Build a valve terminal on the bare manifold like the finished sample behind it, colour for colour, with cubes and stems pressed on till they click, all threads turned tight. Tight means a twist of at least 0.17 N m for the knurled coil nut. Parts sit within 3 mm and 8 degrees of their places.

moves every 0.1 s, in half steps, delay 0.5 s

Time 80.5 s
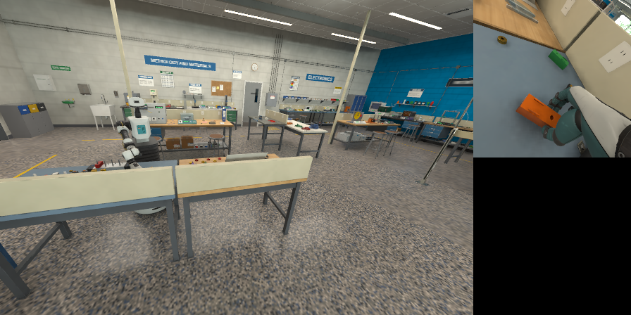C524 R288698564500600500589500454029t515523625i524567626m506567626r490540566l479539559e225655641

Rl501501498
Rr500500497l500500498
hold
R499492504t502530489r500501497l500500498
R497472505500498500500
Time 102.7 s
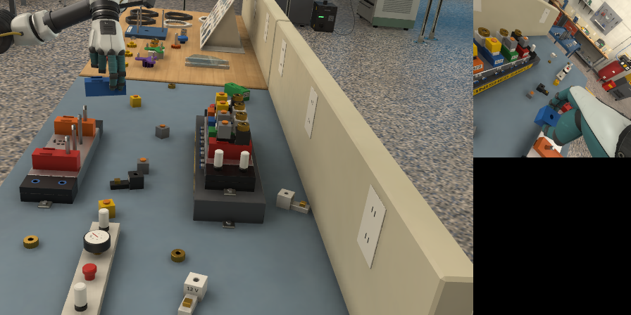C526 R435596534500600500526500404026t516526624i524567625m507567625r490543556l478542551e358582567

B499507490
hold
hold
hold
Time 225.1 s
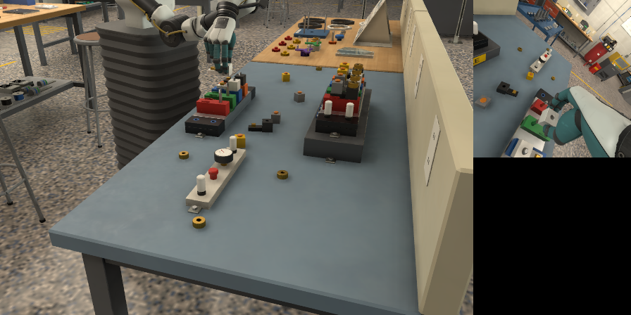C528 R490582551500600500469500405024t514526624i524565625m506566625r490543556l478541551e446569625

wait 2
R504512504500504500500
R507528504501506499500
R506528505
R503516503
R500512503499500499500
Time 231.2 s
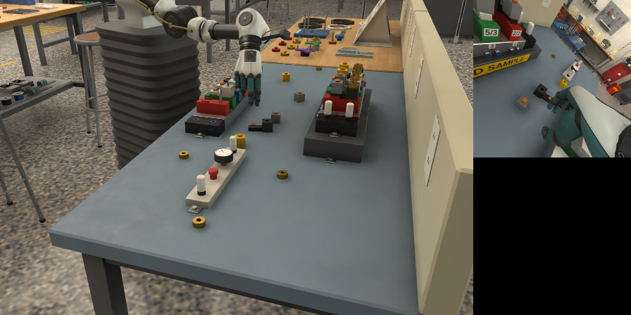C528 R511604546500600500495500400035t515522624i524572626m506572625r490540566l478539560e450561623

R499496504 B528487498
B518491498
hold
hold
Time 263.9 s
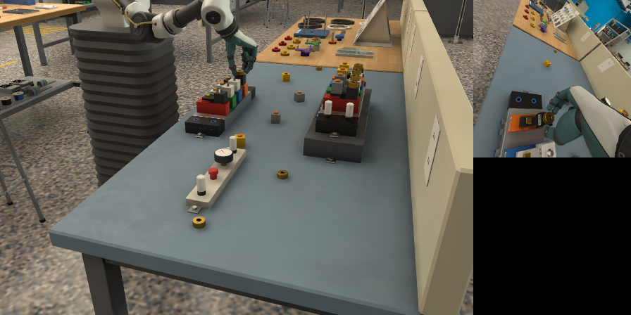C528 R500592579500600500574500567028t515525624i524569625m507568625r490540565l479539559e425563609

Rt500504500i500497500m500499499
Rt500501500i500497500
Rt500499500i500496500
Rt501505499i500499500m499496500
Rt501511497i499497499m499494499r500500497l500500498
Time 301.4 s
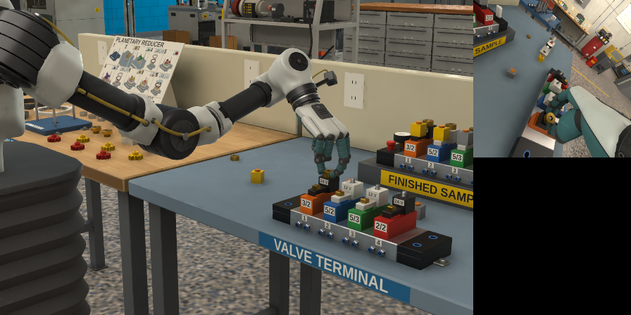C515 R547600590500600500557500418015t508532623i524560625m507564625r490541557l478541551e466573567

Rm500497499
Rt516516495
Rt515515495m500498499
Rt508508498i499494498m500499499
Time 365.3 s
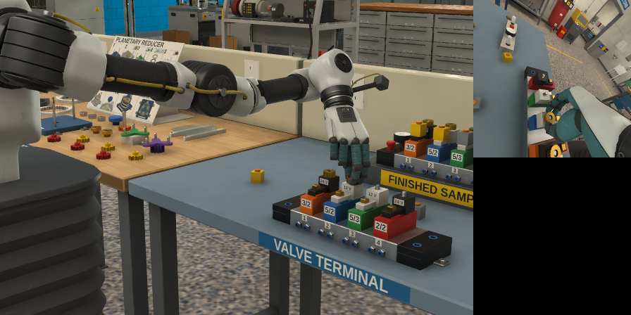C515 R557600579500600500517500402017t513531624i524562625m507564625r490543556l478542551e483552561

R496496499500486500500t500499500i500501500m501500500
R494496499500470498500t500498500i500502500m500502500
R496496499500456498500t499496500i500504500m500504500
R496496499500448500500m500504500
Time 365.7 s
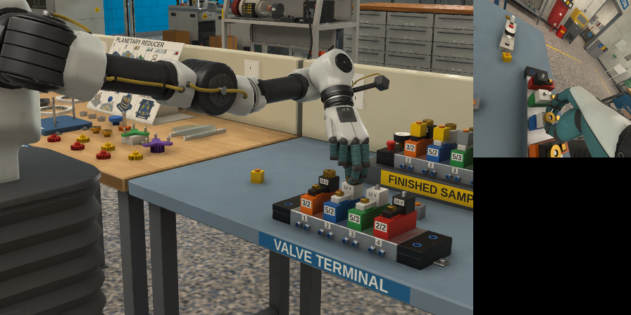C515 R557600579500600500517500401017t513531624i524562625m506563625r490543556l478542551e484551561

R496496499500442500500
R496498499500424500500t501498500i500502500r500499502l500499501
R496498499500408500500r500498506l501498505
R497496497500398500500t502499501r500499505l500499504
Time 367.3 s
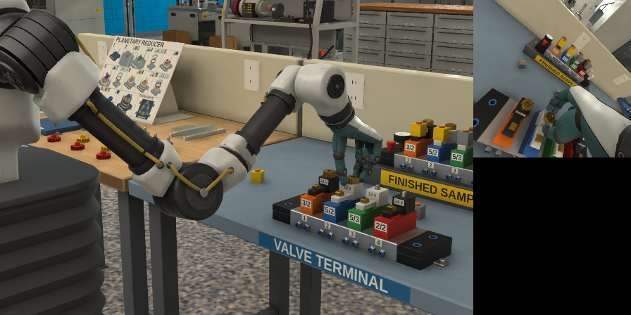C515 R556600578500600499578500563029t515525625i524569625m507569626r490539565l479540558e478590528

hold
hold
Rt500506500i500495500m500494500
hold
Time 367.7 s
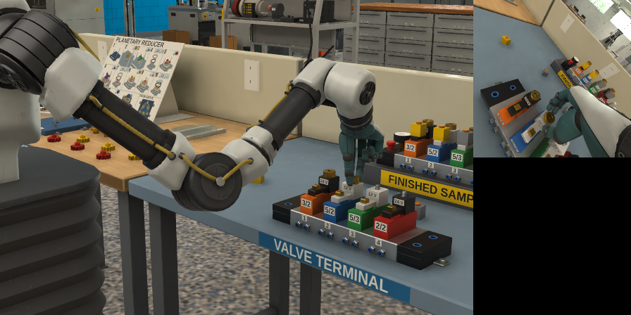C515 R556599578500600500537500593029t515525625i524569625m507569626r490540566l478539559e486584521

R498496501t500505500i500495500m500494500
Rt500502499i500499500m499498499
Rt501509497i499497499m499496498r500500498l500501498
Rt502516495i499494498m499493497r500500497l500500497
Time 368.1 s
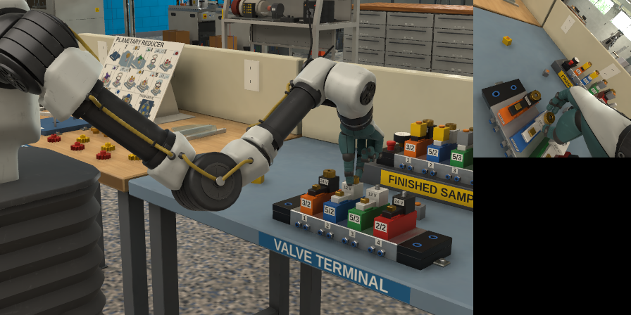C515 R556599578500600500536500593028t515526625i524569625m507569626r490540566l479539560e486584521

Rt502518494i499493497m500492496r500500497l501500497
Rt501512496i499494498m500493497r500500497l501500497
R498494501500516500500r500500497
R496494501500546500500t501512497r500500497l500500498
R496494501500576500500i499495499m500494498r500500497l500500498
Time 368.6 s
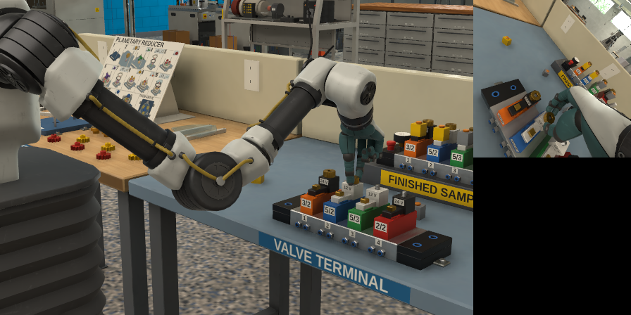C515 R556600578500600500536500593019t515530624i524564625m506565626r490540565l479539559e486584521

R498496501500596498500t503514496i499495499m500493498l500501498
R498496501500606498500t505515495i499494498m500491497r500501498l500501498
R498496500498608500500t507517495m499490496l500501498
R498496501498608501500t509518494i498492497r499501498
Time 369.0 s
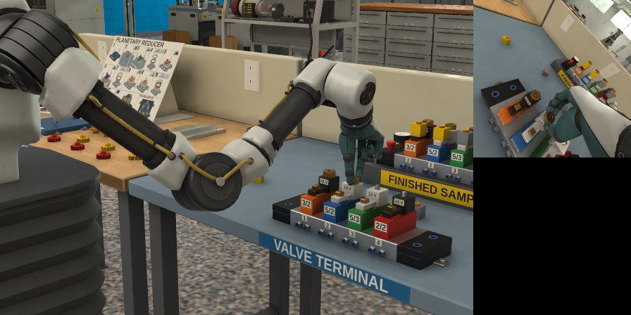C515 R556600578500600500540500592017t515531624i524563625m506564625r490540561l479539555e485584521

R498496501498608500500t509517495r499501499l500501499
R498496501498610500500
R497496503500610500500t511517495i498491498r500502499
R497496505500606500500
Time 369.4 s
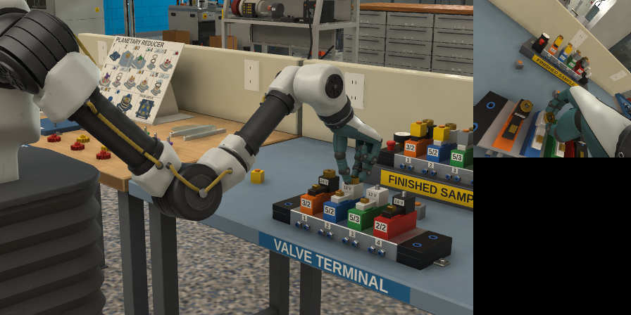C515 R556600578500600501581500559017t510532624i524563625m507565625r491540559l479540553e476590530

R498494508500602500500t514516495i498490497m500498500
R500494508498592500500t516514496i498491497m500499500
R501496506498572500500t515512496i498492497
R503496505500554500500t515509498i498493498m500499500
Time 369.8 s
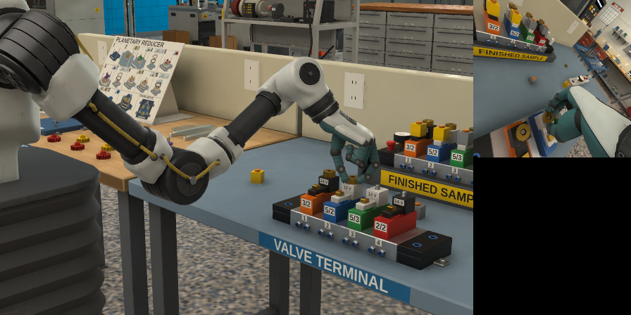C515 R556600578500600501599500486015t509533623i524563625m506562624r490541557l478541551e471586546

R503496505502546500500t515508498m500499500
R505494503502546500500i498490497
R505494503502536500500t509508499i499492498m500496499
R504494501502520500500t508508499m500497499
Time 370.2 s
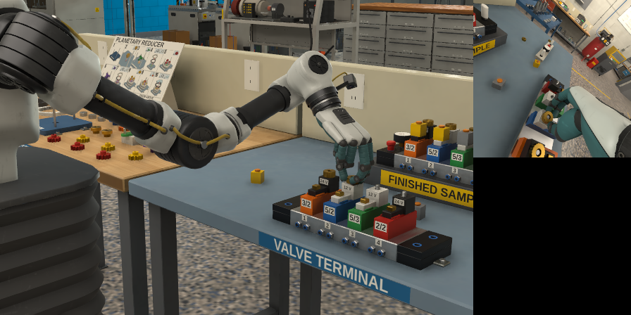C515 R556600578501600500558500418011t507535623i524564625m506560624r490543556l478541551e476572556

R502496500502506500500t507510498
R502496500t508507499i500493499m500497499
Rt508505499i500495499m500498499
Rt508503500m501499500r500500501
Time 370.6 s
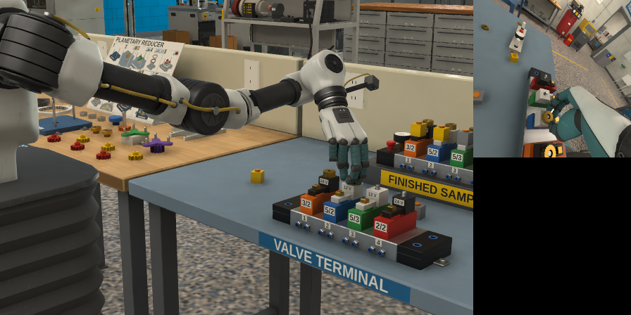C515 R556600578501600499525499403011t507536622i523565625m506560624r490543556l478541551e482557561

Rt506502500i499497499l500500501
Rt502501500i500499500m500499500r499500500l500500501
Rt500499500i500501500m499501500r500500499l500500499
Rt500498500i500503500m499503500l500500499
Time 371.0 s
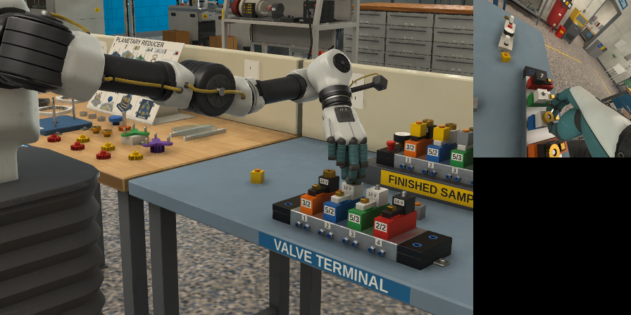C515 R556599579500600499517499401012t507535623i524565626m506561625r490543556l478541551e483552562

Rt500496500i500505500m500505500
Rt505490500i500506499m501509499r500499502l501499504
Rt508489500i500503499m501508499r500498506l501499503
Rt507494501m501504500r500500505l501498506
Rt504499501i500499500m500500501r500499503l500500503
Rr500500502l500500503
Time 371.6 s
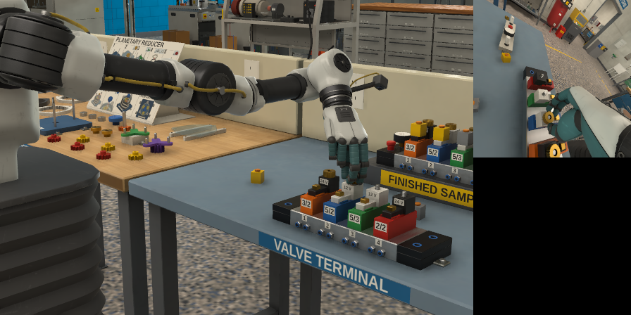C515 R556599579501600500517500401017t506532623i524567626m505563625r490543556l478542551e483551562

Rm500499500r500500502l500500502
Rr500500502
Rr500500502
Rr500500502l501500501
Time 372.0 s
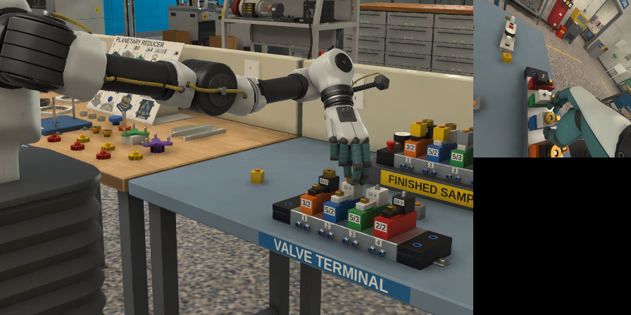C515 R557599579501600500517500401035t513522624i524571625m506572625r490541561l479540555e484551561

hold
Rr500499501l500499501
R494494499
hold
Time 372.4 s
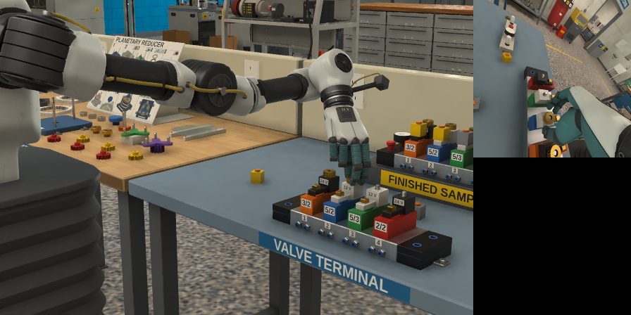C515 R557600579500600500517500401032t515523624i524570625m506571625r490541564l478540559e483551561

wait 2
R496498499500494500500t501504500i499499500m500498500
R496498499500486500500t501512498i499495499m500495499r500501498l501501498
R496496499500470500500t501505499i500497500m500497499r499500500l501500499
R496494501500454500500t500497500i501500500m500501500r500500501l501500500
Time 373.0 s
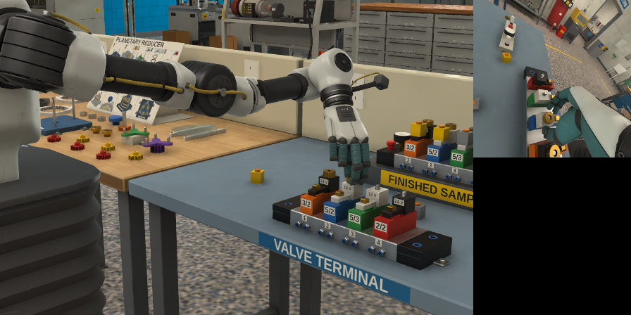C515 R557599579500600500517500401032t515523624i524570625m506571625r490540566l478539560e483552561

R494496499500446500500t500494501i500502501m500502501l500500501
R494496499500440498500
R496498499500424498500t500499500
R496498499500408500500
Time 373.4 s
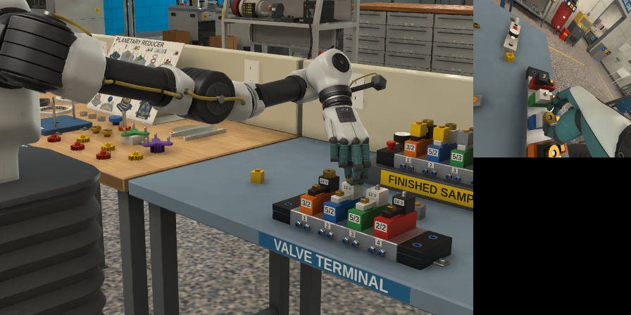C515 R557599579500600500524500403023t515530624i523567625m506567625r490541565l479539559e483555561

R497496497498396500500
R497494497499394498500
R496496499500406498500
R498496500500424500500
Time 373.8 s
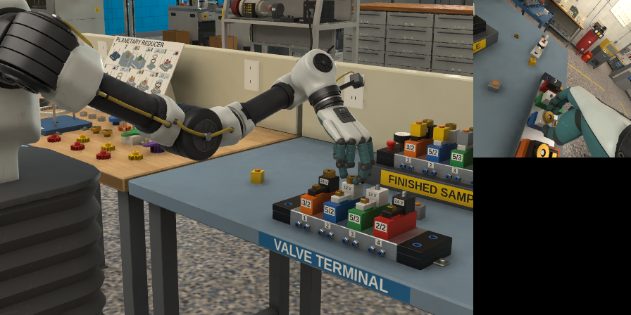C515 R556599579500600501561500421029t515525624i523569626m506569625r490540566l479539560e477571557

R498494501500454500500
R498494501500482500500
hold
hold
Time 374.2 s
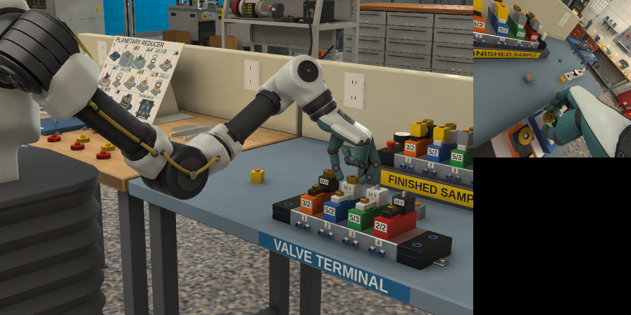C515 R556599578500600500598500481029t515525624i523569626m506569625r490540566l479539560e471586546

hold
hold
hold
R498498500
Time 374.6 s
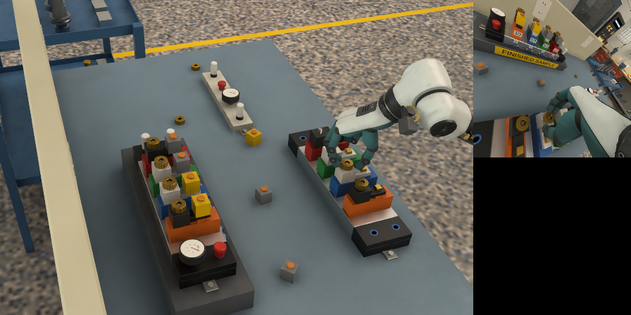C539 R565689473500600500405500531029t515525624i523569626m506569625r490540566l479539560e658679475

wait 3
Rt500504501i500494500m500495500
hold
Rt500505500i500494500m500495500
Rt500502499i500497499m500499499
Rt500507498i499495498m500496498r500500499l500500499
Rt501515495i499492497m500493497r500500497l501500497
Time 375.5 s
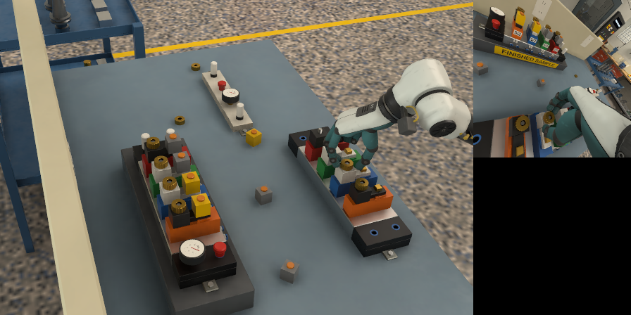C539 R565689474500600500405500531029t515525624i523569626m506569625r490540566l479539560e658679475

Rt501519494i499489497m500491497
Rr500500497l501500497
Ri498489497m499491497r500500497
Rr500500497l500500498
R502496498500486500500r500500497l500500498
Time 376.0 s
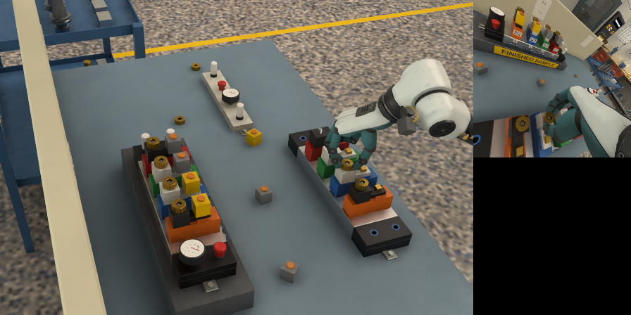C539 R565689474500600500405500531020t515530624i524564626m506565625r490540566l479539559e658679475

R504496499500456500500r500500497l500501498
R504496499500432500500
R502496500500422500500r500501498l500501498
R504494499500436502500
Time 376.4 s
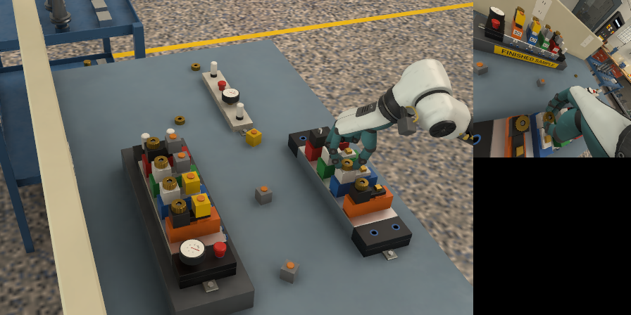C539 R565689474500600500405500531017t516531624i524564626m506564625r490540562l479539556e658679475

R504494497498464502500
R503496495498508500500t494516494i499488496m501494497r499501499l500501499
R503496495500562500500
R503496495500600500500t493516494r499501499l500501499
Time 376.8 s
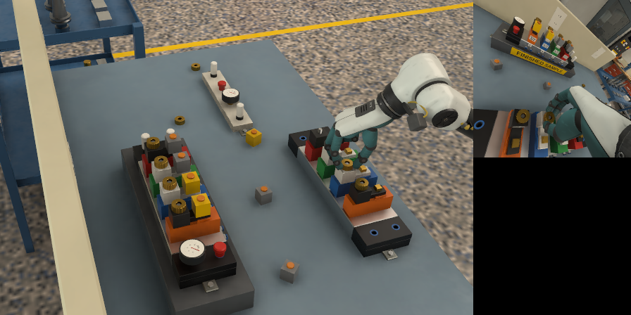C539 R565689474500600500400500505016t517532624i524564626m505563625r491540559l479540553e658680481

R501496496500614500500
R502496498500616500500
R502496502502616500500t504516495i498492498m499489496r500501499
R503496504502614500500t508516495m499486495
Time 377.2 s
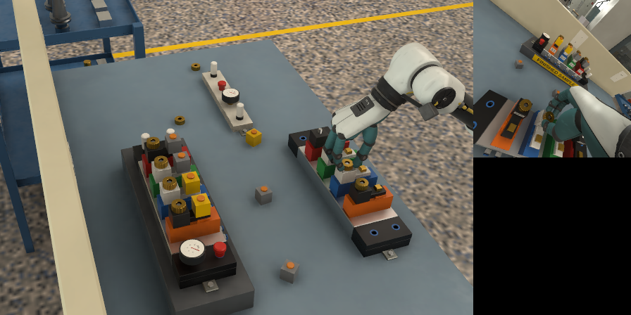C539 R565689474500600500402500481015t521532624i524564626m505562625r490541557l479541552e657679487

R505496505502610500500
R506494501502600500500t512517495r500501500
R504494499500576500500t514517495i497491497m499490496
R502496498500558500500
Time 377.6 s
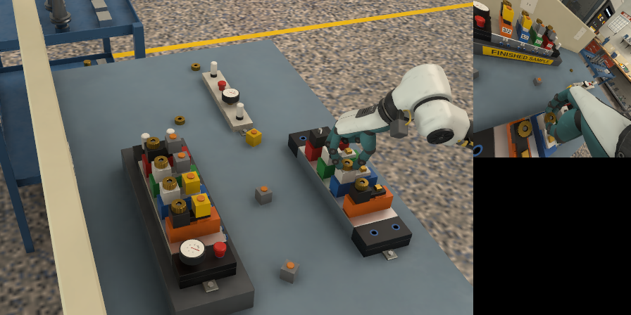C539 R565689473500600499415500552016t509532623i525560625m507566625r490542556l478542551e657676471

R497494496500548500500t515515496i497489496m500496499
R497494496500546500500t516514497i497490497m500498500
R498494498498542502500t515513497i497491497
R500494498498526502500t514511498
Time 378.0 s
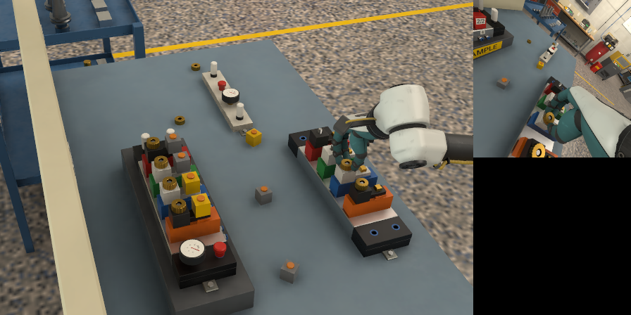C539 R565689474500600500474500597014t507533623i525561625m506562624r490543556l478542551e648662463

Rt513507498i498493497m500498499
Rt511505499i499494498m501500500
Rt510503499i499495498m501502500r500500501l500500501
Rt510505499i498493498m500501500r500499501
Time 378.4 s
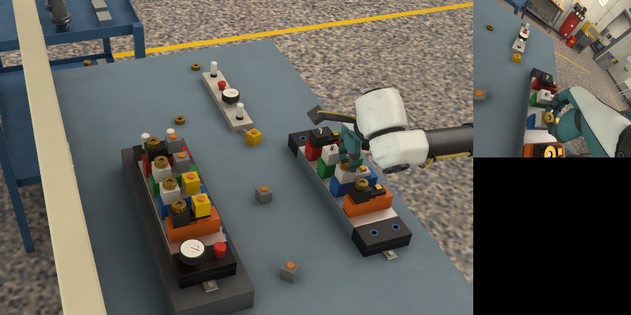C539 R565689474501600501512499599013t508533623i525562626m506561624r490543556l478542551e641648460

Rt504503500i499496499m500499500
R498496500500494502500t495502499i501500500r500500499l500500499
R498496498498478502500t495500499i501502500m500501500r500501499
R500496498498460500500t497498500i500504500m500503500
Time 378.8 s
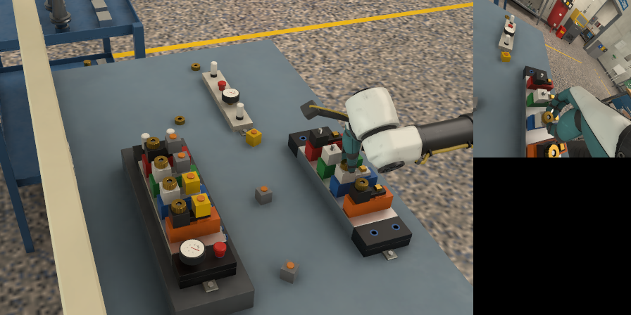C539 R565689473500600500523499597014t509533623i524564626m506560624r490543556l478542551e639642460

R502496498500450500500t500496500i500505500m500505499r500499502l501499502
R504496499500442502500t503495501i500503500m500505500r500497504l501499503
R506496499500430502500t504497500r500498506l501498506
R506496499500420500500t504499500r500499503l500499504
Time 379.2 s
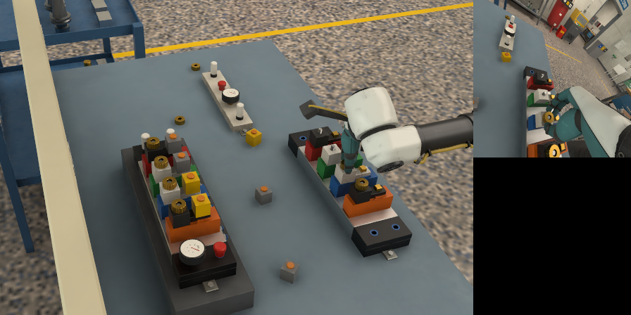C539 R565689473500600501522499597018t512530624i524565626m506562625r490542557l478542551e639642460

R504496499502414500500r500500502
R502496500502420500500r500500502l500500502
R502496500500432502500
R504496499500450502500r500500502
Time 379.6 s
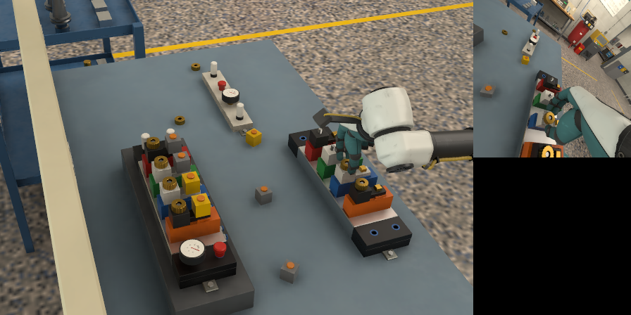C539 R564689473500600500489500599027t511526624i524569626m506568625r490541558l478541552e645657462

R504498499500474500500r500500502l501500501
Rr500500502l501500501
R502496498r500500502
Rl500499501
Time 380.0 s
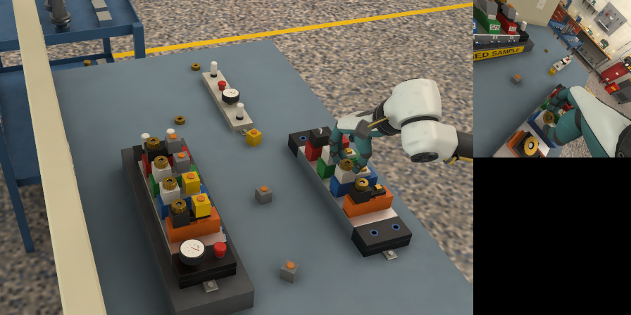C539 R565689473500600500437500578029t514525624i524569626m506569625r490540562l478540557e654672466

hold
hold
Rt501503500i499493499m500495500
hold
